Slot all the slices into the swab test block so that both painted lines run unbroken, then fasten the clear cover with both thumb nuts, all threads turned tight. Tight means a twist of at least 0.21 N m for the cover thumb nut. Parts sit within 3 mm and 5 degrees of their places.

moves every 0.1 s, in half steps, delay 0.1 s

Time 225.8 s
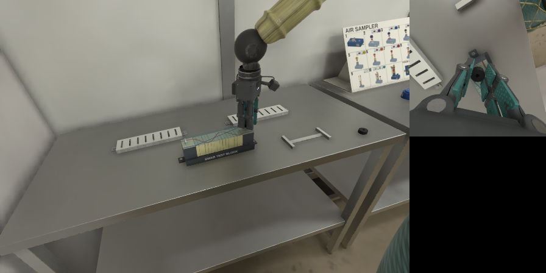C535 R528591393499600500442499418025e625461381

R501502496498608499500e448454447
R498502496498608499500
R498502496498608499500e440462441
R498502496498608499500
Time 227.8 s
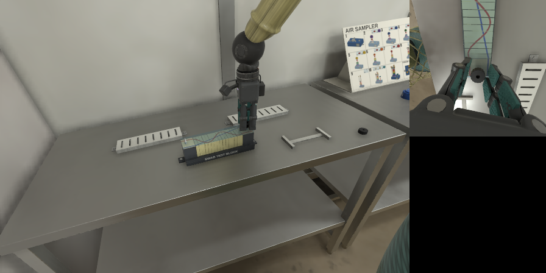C535 R528591393500600501491499600035e594443349

R501500498500396500500e559518561
R500500497500394500500
R500500500500394500500e562528563
R503500500500394500500
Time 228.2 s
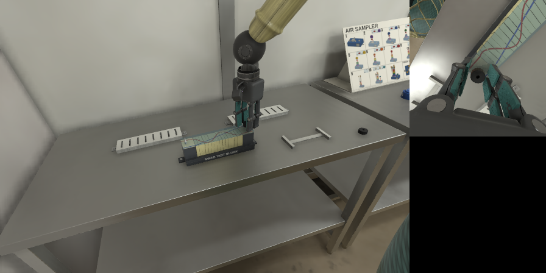C535 R528591393500600500423500564035e607447363

R503500500500396500500e559538561
R500500500500396500500
R500500500500394500500e554546557
R500500500500394500500
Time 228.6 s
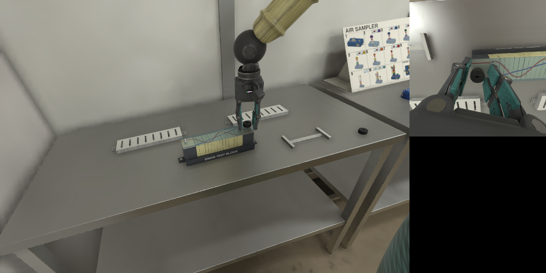C535 R528591393500600500400500498035e617454372

R502500501500394500500e548550552
R500498500500394500500
R500500500500394500500e541552545
R500500500500394500500
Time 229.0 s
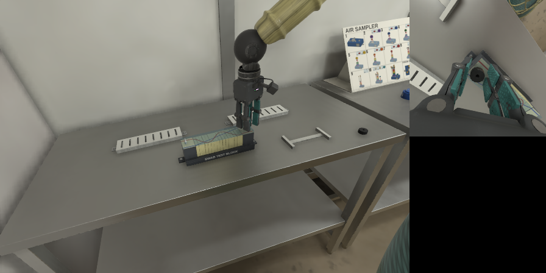C535 R529591393500600500441500419035e629467386

R502500501498394499500e533552536
R500500500500394500500
R499502502500394500500e527548531
R499500502500394500500
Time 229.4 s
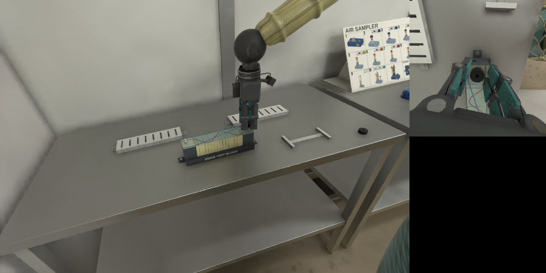C535 R529591393500600500509500400035e634475392

R499502502500394500500e520546526
R500500500500394500500
R500500500500396500500e515540519
R497500500500398500500
